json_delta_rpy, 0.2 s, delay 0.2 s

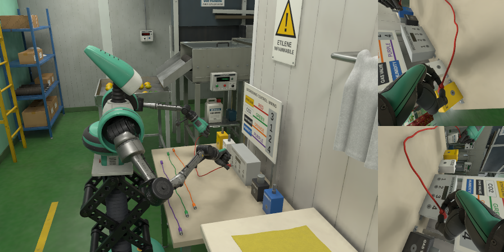R 560 -121 126, 70 -20 -68, 27 96 -1, 1, tips 17 35 105, 19 58 108, 6 45 63, -10 43 55, -22 42 51. L 566 340 121, 59 37 -72, -25 93 27, 3, tips 18 -33 107, 18 -58 109, 6 -45 63, -10 -43 56, -22 -42 51. Base. Camera 52 -1428 879, 21 91 -35, 98 -22 -1

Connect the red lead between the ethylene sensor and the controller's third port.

{"right": {"position": {"x": 10.7, "y": 27.4, "z": -15.9}, "rotation": {"roll": -0.1, "pitch": 0.2, "yaw": 3.7}, "grip": 0.00}, "left": {"position": {"x": 10.6, "y": 10.0, "z": -15.1}, "rotation": {"roll": -1.1, "pitch": -0.9, "yaw": -3.5}, "grip": 0.00, "thumb": {"thumb_x": -0.6, "thumb_y": 2.0, "thumb_z": 0.7}, "index": {"index_x": -0.6, "index_y": -1.6, "index_z": 0.9}}}
